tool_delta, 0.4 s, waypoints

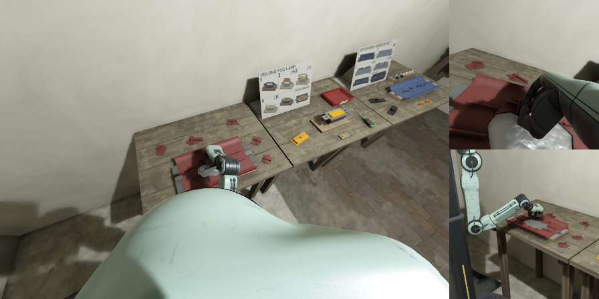R -96 724 397, -33 94 7, -17 -13 98, 0, tips 23 47 128, 26 65 130, 8 54 76, -14 51 68. Camera 781, 0 84 54, 100 0 0

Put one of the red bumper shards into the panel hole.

R503495511510497496500t501508496i501492496m500500500r500500500
